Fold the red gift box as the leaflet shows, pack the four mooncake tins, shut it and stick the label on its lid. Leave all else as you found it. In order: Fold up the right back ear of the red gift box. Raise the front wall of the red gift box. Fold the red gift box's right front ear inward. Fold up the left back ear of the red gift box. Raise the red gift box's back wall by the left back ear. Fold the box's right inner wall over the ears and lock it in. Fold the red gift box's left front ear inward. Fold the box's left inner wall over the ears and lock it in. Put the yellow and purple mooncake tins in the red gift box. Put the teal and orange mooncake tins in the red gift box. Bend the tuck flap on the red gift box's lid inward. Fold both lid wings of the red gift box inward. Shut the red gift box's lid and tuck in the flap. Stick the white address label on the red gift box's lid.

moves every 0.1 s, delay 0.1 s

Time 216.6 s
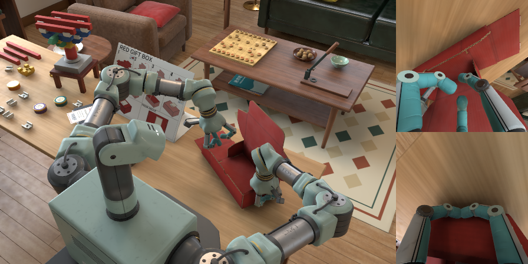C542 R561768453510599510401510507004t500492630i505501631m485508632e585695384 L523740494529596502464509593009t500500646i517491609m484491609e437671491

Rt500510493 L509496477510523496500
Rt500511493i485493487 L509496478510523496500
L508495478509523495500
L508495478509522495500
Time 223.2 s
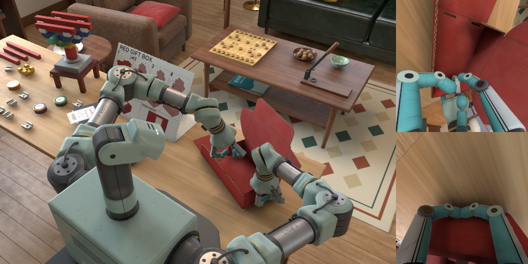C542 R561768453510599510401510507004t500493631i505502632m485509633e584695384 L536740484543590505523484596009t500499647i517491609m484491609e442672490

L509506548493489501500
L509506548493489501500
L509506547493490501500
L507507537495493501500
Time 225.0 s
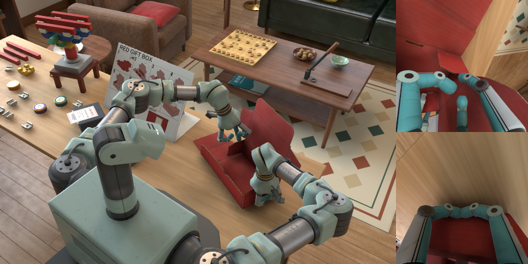C542 R561768453510599510401510507004t500493631i505502632m485509633e584695384 L543749511542591501508495600010t500499646i517491609m484491609e451683489

L495508496t500502501
L494509496
L494509496t500505502
L494509496t500506503
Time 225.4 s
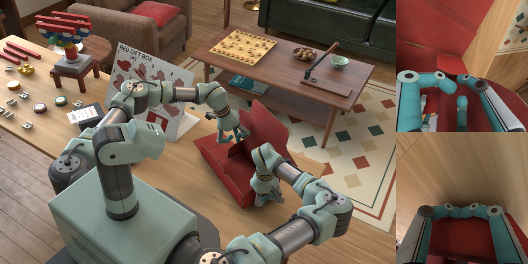C542 R561768453510599510401510507004t500493631i505502632m485509633e584695384 L541750510542591502507495600012t500496644i517491609m484491609e450683489

L494509496t500507504
hold
Lt500506504
Lt500506504
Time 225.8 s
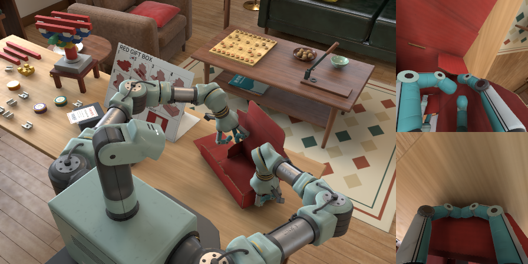C542 R561768453510599510401510507004t500493631i505502632m485509633e584695384 L541750510543590502508495600010t500498645i517491609m484491609e449683489

hold
Lt500507504
Lt500507505
hold
L496510498t500507505
Lt500508505
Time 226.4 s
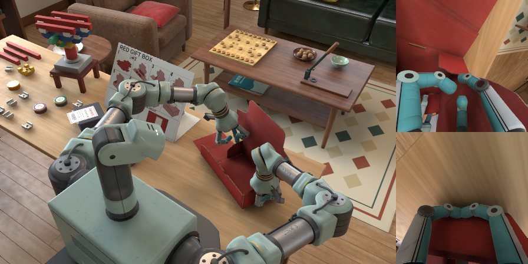C542 R561768453510599510401510507004t500493631i505502632m485509633e584695384 L541750510543590502508495600010t500498646i517491609m484491609e449683489

hold
R499500499499500499500 Lt500509505
R499499499498500499500
R499499499497500498500
R500499499497500498500 Lt500510505
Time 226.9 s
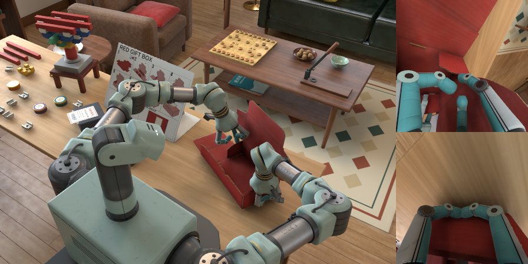C542 R561768453511599508401511506004t500493631i505502632m485508633e584695386 L541750510543590502508495600010t500499646i517491609m484491609e448683489

L497507498
L497503498
L497500498
L498495497
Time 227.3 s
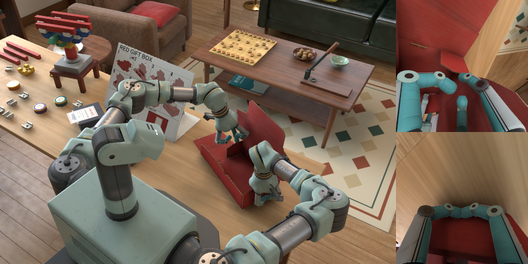C542 R561768453513599506401512506004t500493631i505502632m485508633e583694387 L540749509542591501508495600010t500502648i517491609m484491609e448683489

L497484489500499501500
L496475478500500501500t500506502
L494474464503503500500t500498499
L491481455505507499500t500493496
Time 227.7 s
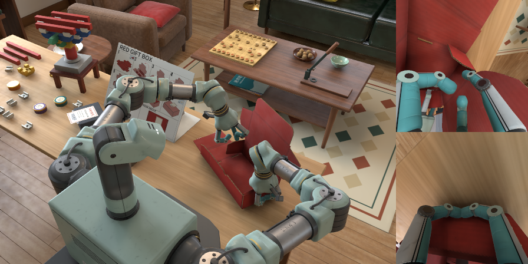C542 R561768453513599506401512506004t500493631i505502632m485508632e583694387 L539743504541591502508495600015t500508651i517491609m484491609e446678490

Rt500512491i483491484m519489485 L490489451507510499500t500492496
Rt500511492i485493486m517490487 L490492450507511499500
L490493449507511499500
L492494449508511499500
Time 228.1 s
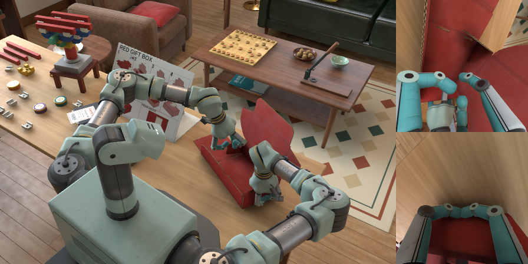C542 R561768452513599506401512506004t500493631i505502632m485508633e583694387 L535740487543590504520486597010t500501647i517491609m484491609e441673491

Ri484492485m518490486 L498497448511511498500
Ri485493486m517490487 L505501447514511496500
L511503445517511494500
L512504444518511493500
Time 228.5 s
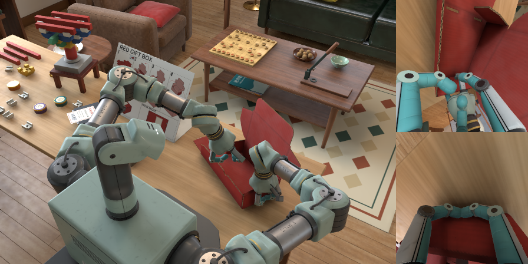C542 R561768452513599506401512506004t500493631i505502632m485508633e583694387 L536740470548587512531470590010t500501647i517491609m484491609e445671490

L513505444518511493500e543497487
Rt500512491i483491484m519489485 L513505446517510493500
Ri484492485 L515510453512507495500
Rt500511492i485493486m517490487 L516514462
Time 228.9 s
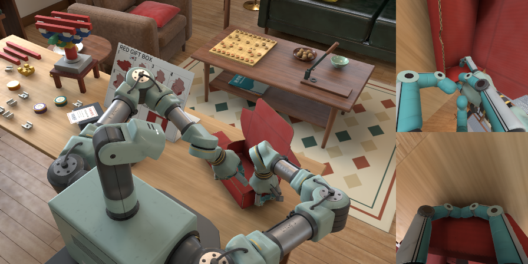C542 R561768452513599506401512506004t500493631i505502632m485508633e583694387 L540742452557579523537451579009t500501647i517491609m484491609e460670484

L512512477
R499500500i484492485m518490486 L506506489
Rt500513490i482491483m520489484 L501501497
Rt500515488i480490480m522488481
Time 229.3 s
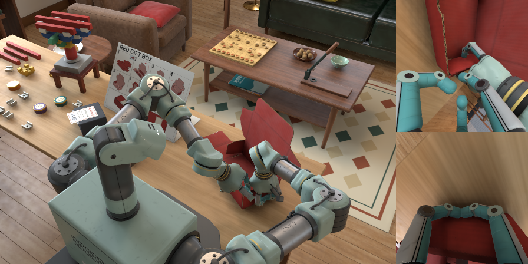C542 R561768452513599506401512506004t500493631i505502632m485508633e583694387 L544746446557579523538449578009t500501647i517491609m484491609e467673481

Ri479489479m523487480
hold
L499502498
L499505497500500501500
L499508497
L499509499
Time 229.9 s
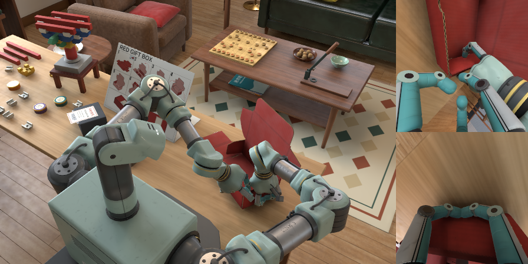C542 R561768452513599506401512506004t500493631i505502632m485508633e583694387 L544747445557579523538450578009t500501647i517491609m484491609e468674481

L499510499
L499511500
R499500500499500500500 Lt500499500
L499511500
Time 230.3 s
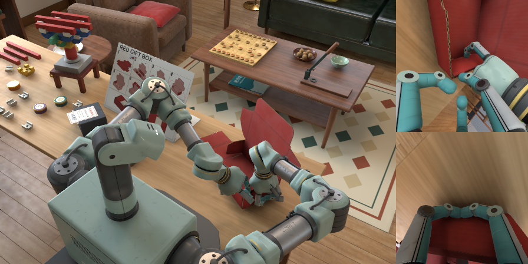C542 R561768452513599506401513506004t500493631i505501632m485508633e583694387 L544748445558578524538449577010t500501647i517491609m484491609e468676481

hold
Lt500498500
hold
hold
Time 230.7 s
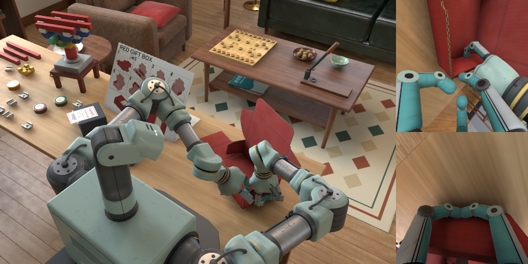C542 R561768452513599506401513506004t500493631i505501632m485508633e583694387 L544748445558578524538448577010t500501647i517491609m484491609e468676481

L499514500t500497500
L500517500
L500520499
L500523499
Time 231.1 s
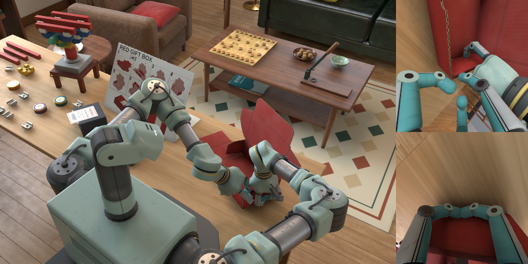C542 R561768452513599505401513506004t500493631i505501632m485508633e583694387 L544748445559577524537448577009t500500647i517491609m484491609e468677481

Rm523487479 Lt500497499
hold
hold
hold
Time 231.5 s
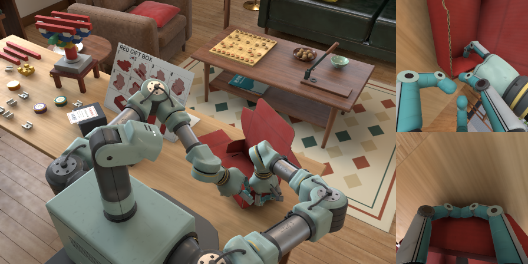C542 R561768452513599505401513506004t500493631i505501632m485508633e583694387 L544748445559577524537447577010t500501647i517491609m484491609e468677481

hold
R499499500
Lt500496500
hold
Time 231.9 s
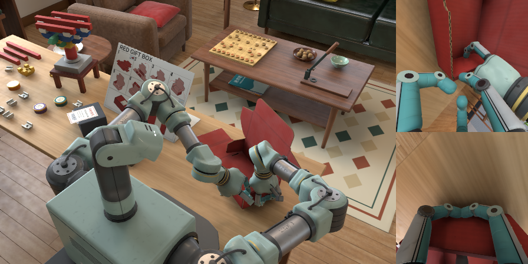C542 R561768452513599505401513506004t500493631i505501632m485509633e583694387 L543752445557578524538449577010t500501648i517491609m484491609e468679481

hold
hold
hold
hold
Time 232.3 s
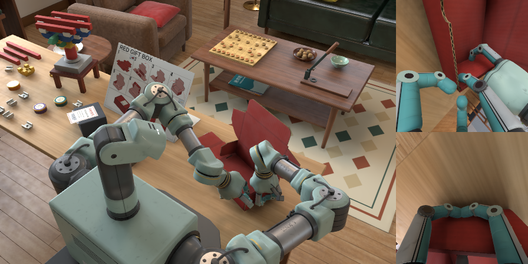C542 R561768452513599506401512506004t500493631i505501632m485510634e583694387 L544754446557579523538450578010t500498647i517491609m484491609e469680481

hold
hold
L499498500500495500500
L498496500500491500500t500499498
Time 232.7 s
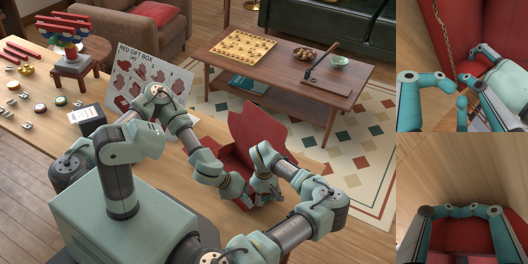C542 R561768452513599505401512506004t500493631i505501632m485510634e583694387 L544754446556579524538450578010t500498647i517491609m484491609e469680481

L498495500500487500500
L498493500500487499500e512493493
L499488499500491499500t500501500
L501482497500495500500
